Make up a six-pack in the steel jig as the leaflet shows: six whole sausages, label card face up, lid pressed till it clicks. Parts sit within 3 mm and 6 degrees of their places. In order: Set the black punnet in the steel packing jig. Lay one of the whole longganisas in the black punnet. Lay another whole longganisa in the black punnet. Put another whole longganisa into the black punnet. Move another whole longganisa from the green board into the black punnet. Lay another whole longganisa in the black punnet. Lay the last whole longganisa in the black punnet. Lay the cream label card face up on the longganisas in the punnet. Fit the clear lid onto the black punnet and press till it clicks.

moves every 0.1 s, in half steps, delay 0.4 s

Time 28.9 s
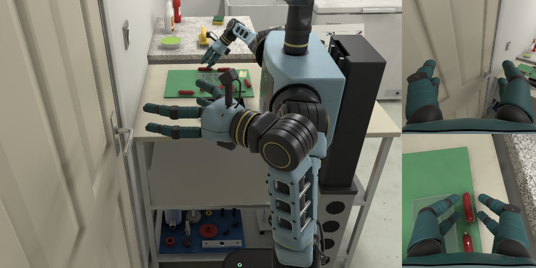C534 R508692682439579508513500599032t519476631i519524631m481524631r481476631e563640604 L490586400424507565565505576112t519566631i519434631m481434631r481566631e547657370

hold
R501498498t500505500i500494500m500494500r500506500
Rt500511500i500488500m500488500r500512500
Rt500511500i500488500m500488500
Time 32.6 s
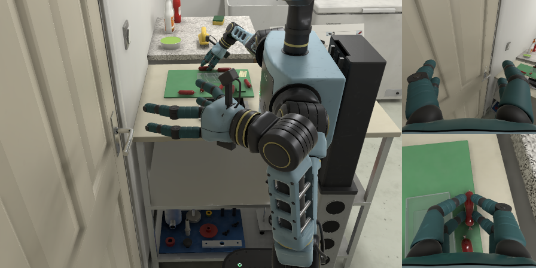C534 R508694682439579507512500599006t519488631i519511631m481512631r481489631e561640604 L490586400424507565565505576112t519566631i519434631m481434631r481566631e547657370

R500388497
R500406497
R500432497
R501462498
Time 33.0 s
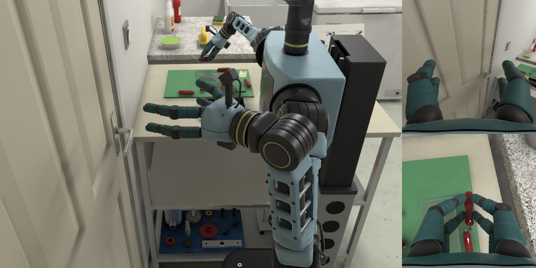C534 R508679682439579508512500599006t519488631i519511631m481511631r481489631e566636605 L490586400424507565565505576112t519566631i519434631m481434631r481566631e547657370

hold
hold
hold
hold
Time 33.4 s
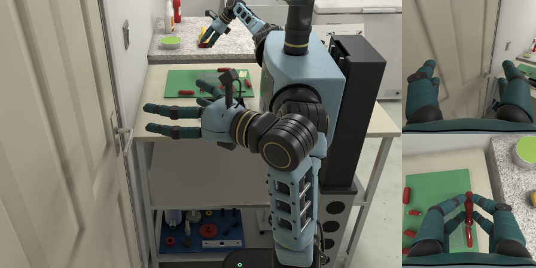C534 R508664682439579507512500599006t519488631i519511631m481511631r481489631e567633606 L490586400424507565565505576112t519566631i519434631m481434631r481566631e547657370

Rm500496499
hold
hold
hold
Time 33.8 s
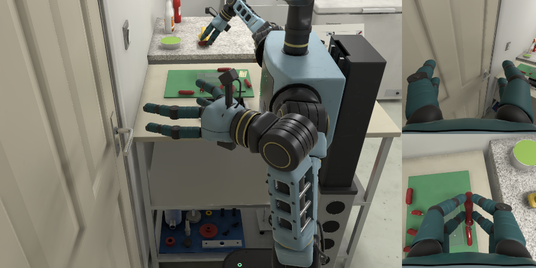C534 R508663682439579507512500599006t519488631i519511631m481511631r481489631e566632607 L490586400424507565565505576112t519566631i519434631m481434631r481566631e547657370

hold
hold
hold
hold
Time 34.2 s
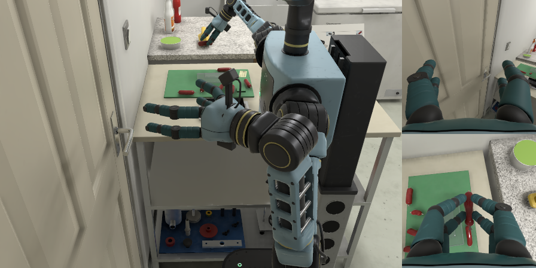C534 R508663682439579507512500599006t519488631i519511631m481512631r481489631e566632607 L490586400424507565565505576112t519566631i519434631m481434631r481566631e547657370

hold
Rm500495498
hold
hold
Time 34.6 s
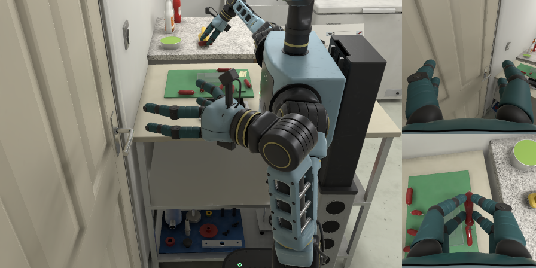C534 R508663682439579507512500599006t519488631i519511631m481512631r481489631e566632607 L490586400424507565565505576112t519566631i519434631m481434631r481566631e547657370

hold
hold
R501498496502498501500
R496498486503492500500
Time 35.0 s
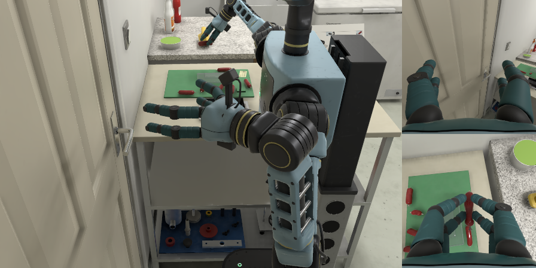C534 R508663682439579507512500599006t519488631i519511631m481511631r481489631e566632607 L490586400424507565565505576112t519566631i519434631m481434631r481566631e547657370

R489500467505480497500e514508496
R478502439509464492500r500505499e519514493
R472508410515446489500e528520489
R471514377517430486500e534528485
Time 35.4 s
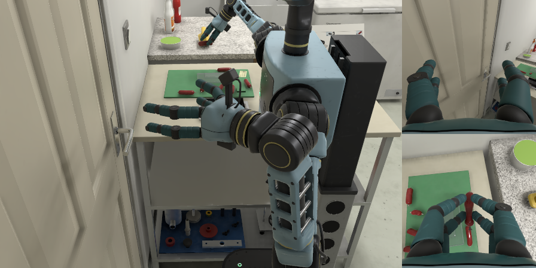C534 R508663682439579507512500599006t519488631i519511631m481511631r481489631e566632607 L490586400424507565565505576112t519566631i519434631m481434631r481566631e547657370

R477522346516416485500e541528483
R489528316513404482500e548528478
R507534295510396482500e552524476
R527536281507392482500e556520474
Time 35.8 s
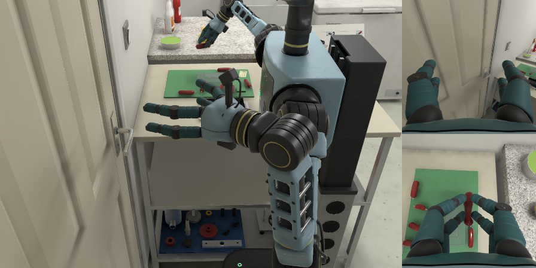C534 R504664671443582499489493599006t519488631i519511631m481511631r481489631e571636605 L490586400424507565565505576112t519566631i519434631m481434631r481566631e547657370

R549534279502392483500r500504498e559516471
R566530288496396483500e556512472
R577522305493402486500e549506473
R578514332490414487500e544502477
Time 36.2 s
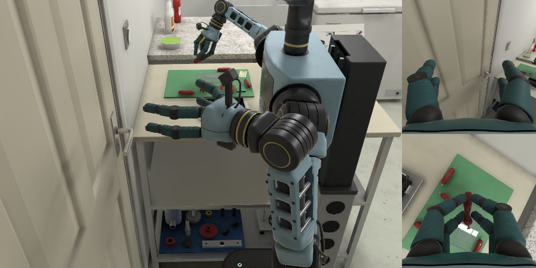C534 R502669639458589480437488577006t519488631i519511631m481511631r481489631e580641600 L490586400424507565565505576112t519566631i519434631m481434631r481566631e547657370

R570508365491430489500e535500480
R556504403491450492500e525498487
R537502442491468495500
hold
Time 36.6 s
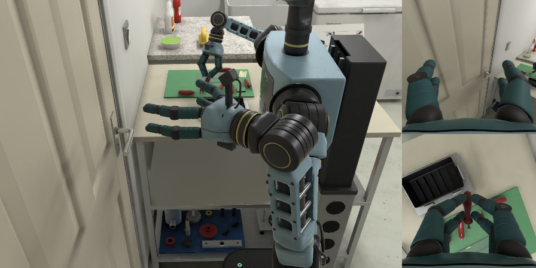C534 R512674603484592463404495528006t519488631i519511631m481511631r481489631e590643595 L490586400424507565565505576112t519566631i519434631m481434631r481566631e547657370

hold
hold
R501498498500500500500
hold
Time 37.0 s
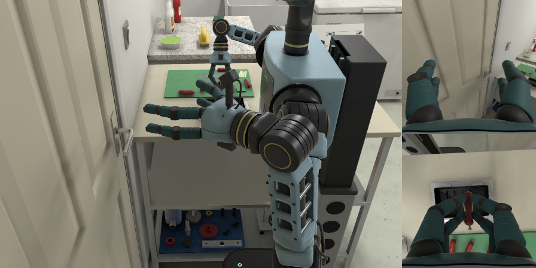C534 R521675588499591458400499502006t519488631i519511631m481511631r481489631e593643593 L490587399424507565565505576112t519566631i519434631m481434631r481566631e547657370

hold
hold
R502500501
hold
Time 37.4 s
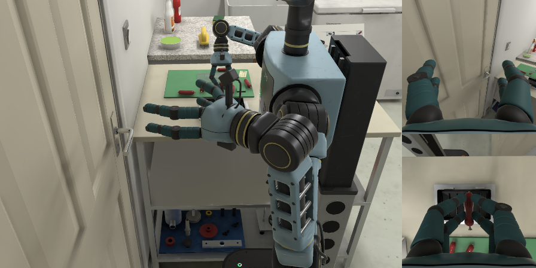C534 R521675587500590456400500499006t519488631i519511631m481511631r481489631e593643593 L490586400424507565565505576112t519566631i519434631m481434631r481566631e547657370

Rm500496498
hold
hold
hold
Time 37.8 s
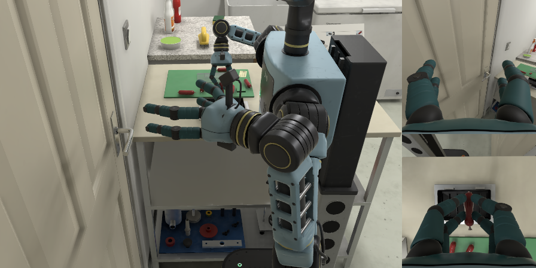C534 R521675586500590456400500499006t519488631i519511631m481511631r481489631e593643593 L490586400424507565565505576112t519566631i519434631m481434631r481566631e547657370

hold
hold
hold
Rm500496499
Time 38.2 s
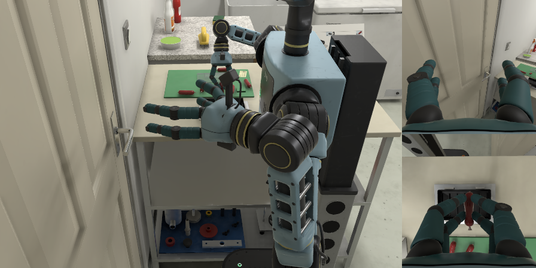C534 R522675587500590456400500499006t519488631i519511631m481511631r481489631e593643593 L490586400424507565565505576112t519566631i519434631m481434631r481566631e547657370

Rr500505498
hold
hold
hold
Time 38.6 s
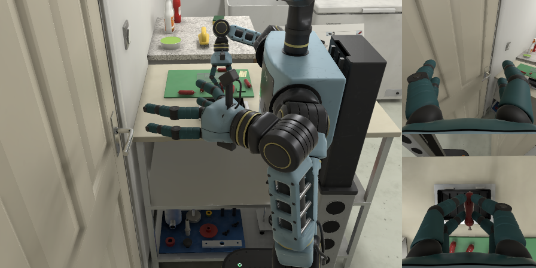C534 R522675587500590456400500499006t519488631i519511631m481511631r481489631e593643593 L490586400424507565565505576112t519566631i519434631m481434631r481566631e547657370

hold
Rr500504498
hold
hold
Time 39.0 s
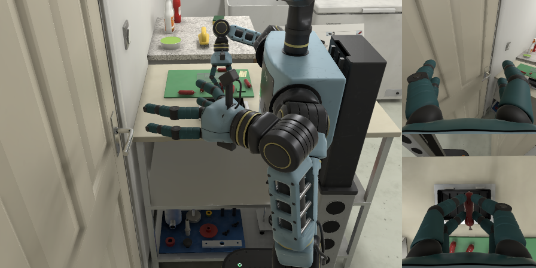C534 R522675587500590456400500499006t519488631i519511631m481512631r481489631e593643593 L490586400424507565565505576112t519566631i519434631m481434631r481566631e547657370

hold
R501508498506500500500r500504499
R501516496511500499500
R504534493521500500500m500495498
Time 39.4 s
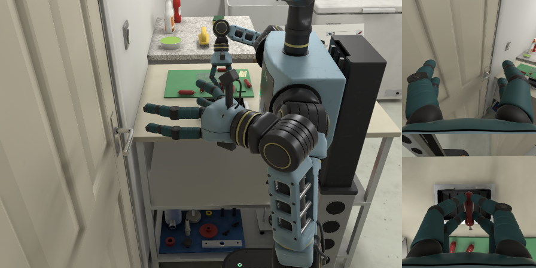C534 R522675587500590456400500499006t519488631i519511631m481512631r481489631e593643593 L490586400424507565565505576112t519566631i519434631m481434631r481566631e547657370

R503548490530500502500r500504499
R505554485531500503500
R503552484527500502500e517508483
R503546484517500502500m500495499e510520479
